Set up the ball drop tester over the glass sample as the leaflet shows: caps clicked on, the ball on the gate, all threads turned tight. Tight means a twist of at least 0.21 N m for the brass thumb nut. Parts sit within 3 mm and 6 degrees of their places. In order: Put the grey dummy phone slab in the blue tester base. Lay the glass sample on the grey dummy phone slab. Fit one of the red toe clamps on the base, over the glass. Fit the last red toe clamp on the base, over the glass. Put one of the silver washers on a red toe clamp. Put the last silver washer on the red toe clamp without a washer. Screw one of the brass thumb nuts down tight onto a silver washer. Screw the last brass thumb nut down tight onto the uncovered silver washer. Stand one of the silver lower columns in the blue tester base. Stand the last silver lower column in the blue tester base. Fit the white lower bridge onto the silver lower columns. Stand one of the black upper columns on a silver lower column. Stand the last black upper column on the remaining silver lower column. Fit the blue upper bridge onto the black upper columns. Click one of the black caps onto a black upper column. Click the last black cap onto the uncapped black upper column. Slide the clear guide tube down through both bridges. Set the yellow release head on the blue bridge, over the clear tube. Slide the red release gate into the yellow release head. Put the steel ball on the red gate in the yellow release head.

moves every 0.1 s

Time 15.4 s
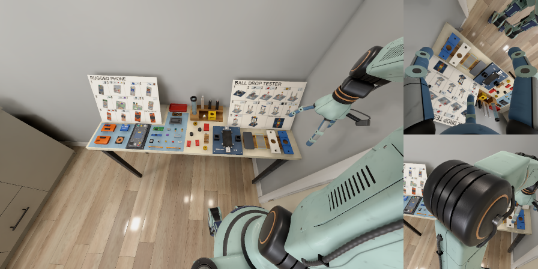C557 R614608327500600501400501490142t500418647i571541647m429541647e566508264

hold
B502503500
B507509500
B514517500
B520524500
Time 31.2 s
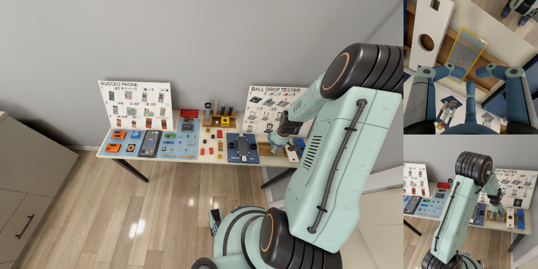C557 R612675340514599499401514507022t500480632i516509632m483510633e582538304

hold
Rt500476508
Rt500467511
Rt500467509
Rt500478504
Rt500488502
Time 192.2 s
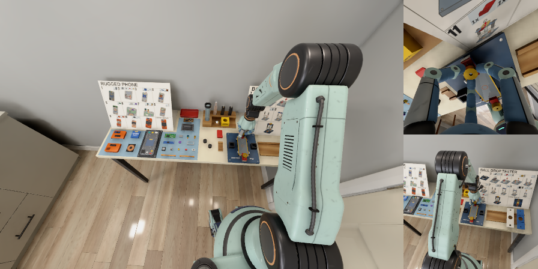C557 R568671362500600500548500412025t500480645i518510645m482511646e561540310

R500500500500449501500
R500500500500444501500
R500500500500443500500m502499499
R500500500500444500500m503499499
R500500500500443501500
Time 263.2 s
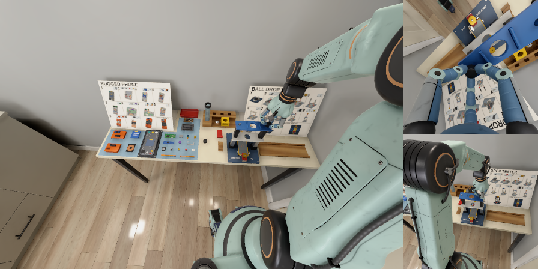C557 R583622342500600501472499596016t500484646i515509646m486508646e561511273

R500509500
R500511500
R499511500t500521488i473484481m528484480
R499509500
R499506500
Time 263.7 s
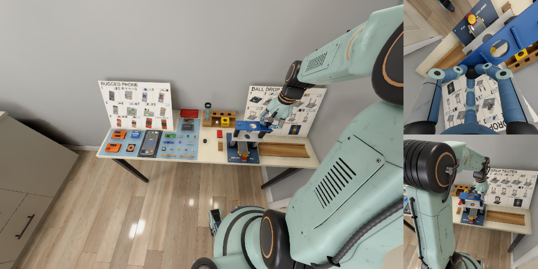C557 R583623342501600502472498596016t500485645i515509645m486508646e562511274

R499502500
R499500499
R500498500
R500497500
R500497500
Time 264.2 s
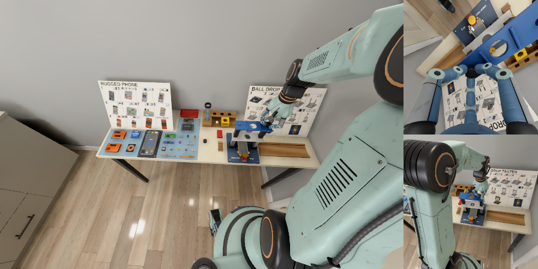C557 R583622342500600501472499596016t500484645i515508646m486508646e561511273

R500497500
hold
hold
hold
R500502500
R500505500
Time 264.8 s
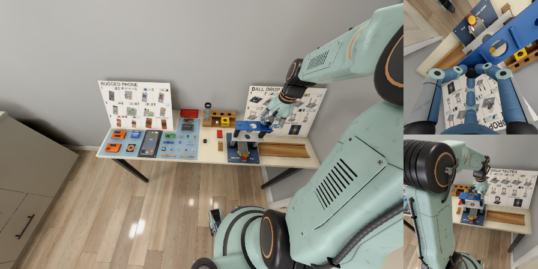C557 R583622342501600501472499596016t500484645i515508646m486508646e561511272

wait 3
Rt500511495i485492492m515491492
Rt500499500i499500500m501500500
Rt500498500i502501500m498501500
Rt500496500i503502500m497502500
Rt500495500i504503500m495503500
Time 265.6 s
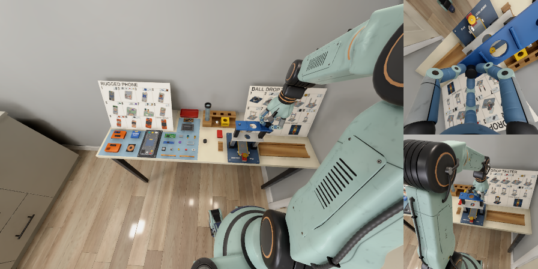C557 R583623342500600501472499596023t500480646i518510646m483510646e561511273

Rt500494500i505503500m494503500
Ri503502500m496502500
hold
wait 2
R500498500t500500501
R500495500
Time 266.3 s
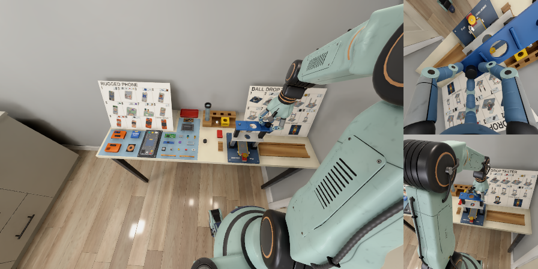C557 R583623342500600501472499596033t500475646i521512646m479512646e561511273

R500491500
R500488500
R494485501500501500500
R484481504500503500500
R469483508500505500500
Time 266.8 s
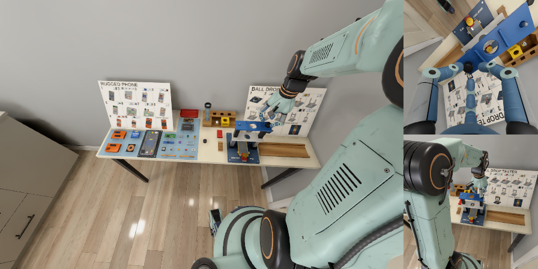C557 R580615343501600502474499597033t500475647i521512646m479512646e560509269

R454490511500506500500
R444499513499506500500
R440509513500506500500
R442518511500506501500
R444526509500506501500
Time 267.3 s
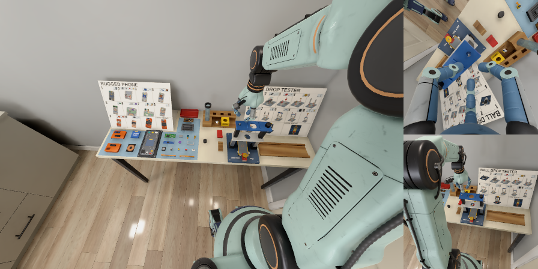C557 R551616349501600501485499599033t500475647i521512646m479512646e553511273

R447533508500506501500
R450539508501506501500
R455543507501507501500
R459547505500506501500
R463551504500505501500
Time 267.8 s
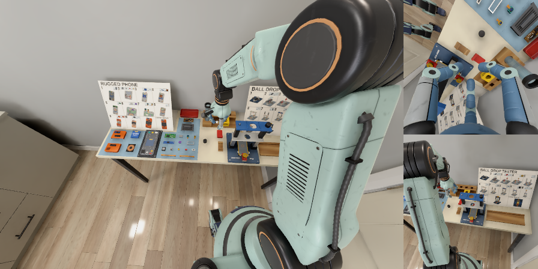C557 R527635353501600501496499600033t500475647i521513646m479512646e542520289

R468555503501505501500
R474556502501505501500
R480556501501505501500
R487550501501504501500
R493540501
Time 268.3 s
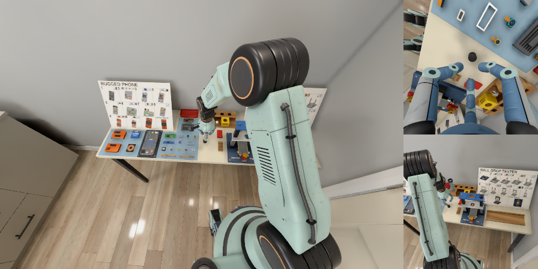C557 R511666355501600501506499600033t500475647i521513646m479512646e532537304

R498525500
R500510499
R501502500
R501500500500501500500
hold
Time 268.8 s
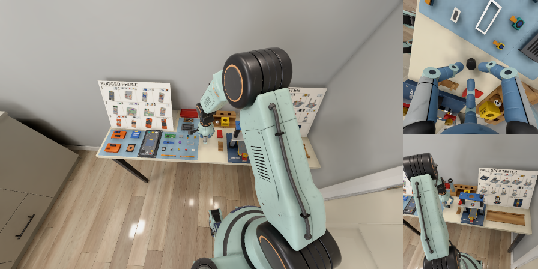C557 R510673355501600501507499600033t500475647i521513646m479512646e530541307

hold
R499508500
R499516500
R499517501
R499513501
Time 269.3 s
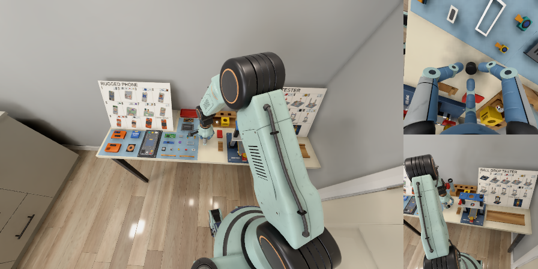C557 R510678355501600501507499600033t500475647i521513646m479512646e529544309

R500508500
hold
hold
hold
Rt500505500i497498500m504498500
hold
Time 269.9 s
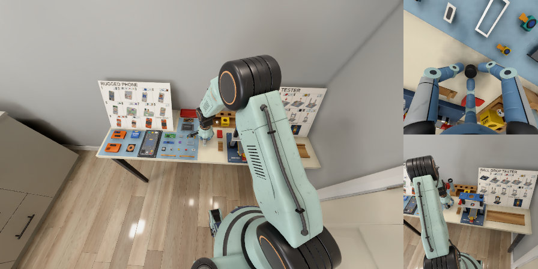C557 R510680355501600501507499600029t500478647i520512646m480511646e529546310

Rt500506499i497498500m504498500
Rt500506500i496498500m504498500
Rt500505500m504498500
Rt500505500i496498500m504498500
Rt500504498i496497498m505497498
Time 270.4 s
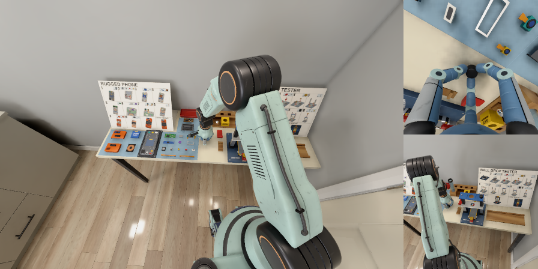C557 R510680355501600501507499600020t500484647i517510647m484510647e529546310

Rt500510495i487492493m513492493
Rt500516491i479488487m521487486
Rt500517490i478488486m522487485
R500499500m521487486
R500497500t500516491
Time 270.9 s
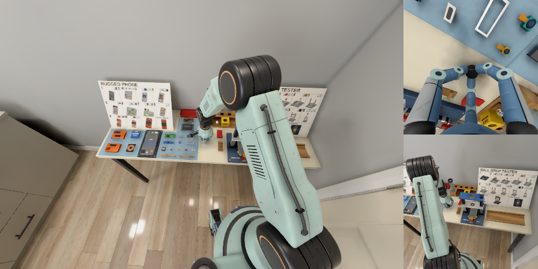C557 R510680355501600501507499600017t500486646i516509646m486509646e529546310

R500494500
R500492500
R502484499
R506472499
R511460498
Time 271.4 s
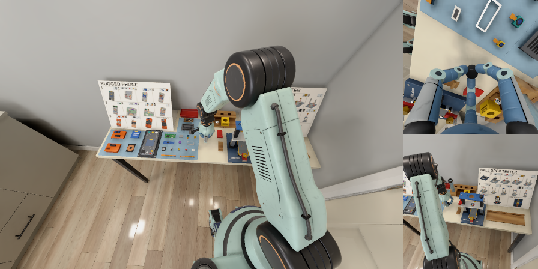C557 R511672355500600501507499600017t500486646i516509646m486509646e531540306

R516450496
R519444495
R522443495499500500500
R525444494
R528445493
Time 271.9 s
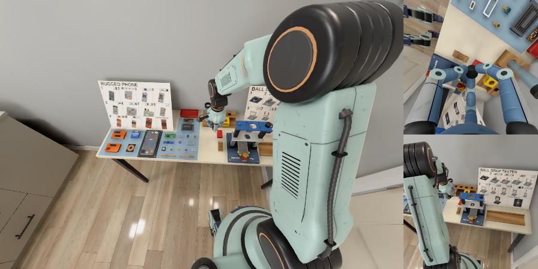C557 R524639352500600501507499600017t500486646i516509646m486509646e541522290

R532447492
R536450490
R539458489
R542468489
R537482490
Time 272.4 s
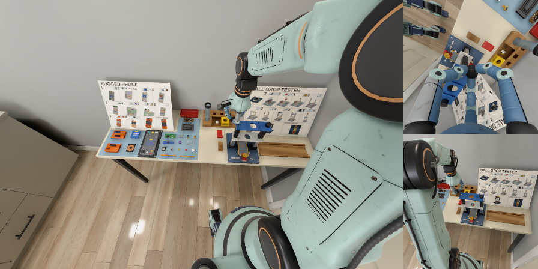C557 R544617346500600502507498600017t500486646i516509646m486509646e551511272

R527498492
R515506496
R506504499
hold
hold
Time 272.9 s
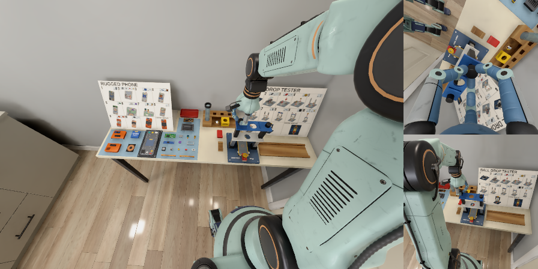C557 R550618344500600501507499600017t500486646i516509646m486509646e553510270

R501504499t500518490i475488484m523485484
R501507498t500520488i473487482m525483482
R501508499i473486481m525483481
R501508500m526484481
R500509500i474485482
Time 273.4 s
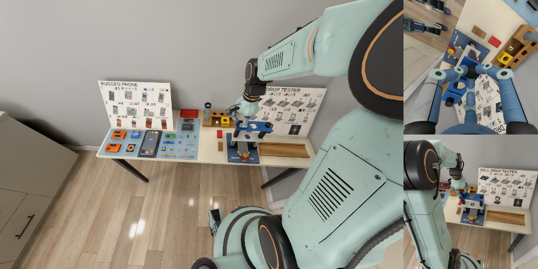C557 R550622343501600501507499600017t500486646i515509645m485509646e553510271

R500509500
R500509500
R500511499
R500511499
R500509500
R501505500
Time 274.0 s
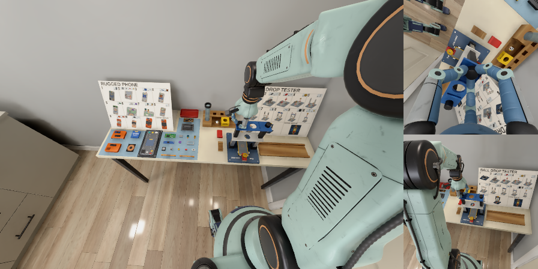C557 R550623344501600502507498600016t500486645i515509645m485508645e553511273

R501502500
R500500500
R500498500
R500497500
R500496500
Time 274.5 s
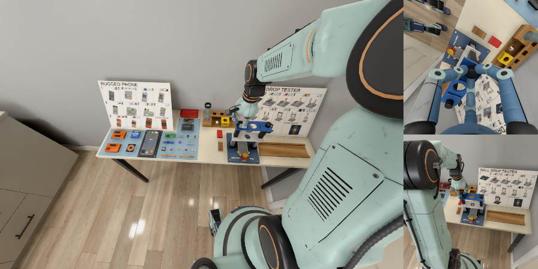C557 R550622343501600501507499600017t500485645i515509645m485508645e553510272

hold
hold
hold
R500502500
R500504500
R500503500
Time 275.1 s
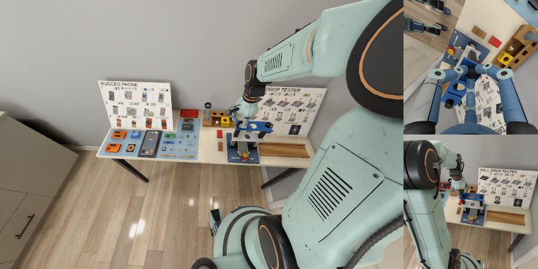C557 R550622343501600501507499600017t500485645i515509645m485508645e553510272

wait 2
Rt500511495i486492493m514492493
Rt500499500i499500500m501500500
Rt500498500i502501500m498501500
Rt500496500i503502500m497502500
Rt500488500i509505500m491505500
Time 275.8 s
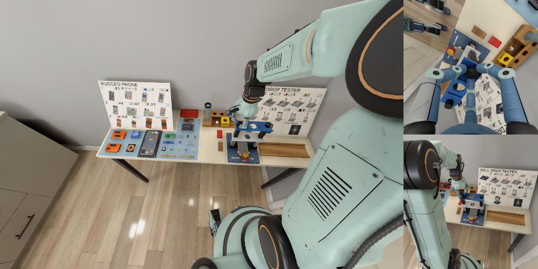C557 R550623343501600501507499600024t500481646i518511646m482510646e553510272

R500501500t500485500i513508500m487507500
Rt500489501i509505501m491505501
Ri504502501
hold
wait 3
R500498500m499500500
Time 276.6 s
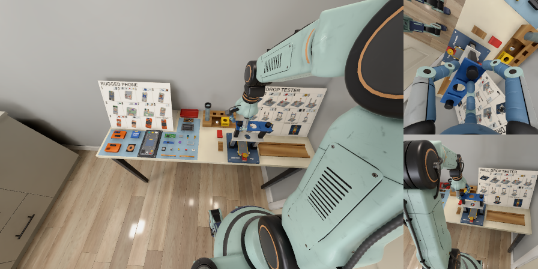C557 R550623343501600501507499600048t500468647i528516647m472516647e553511272

R500494500
R500491500
R500488500
R497487504500496500500
R491488512500490500500
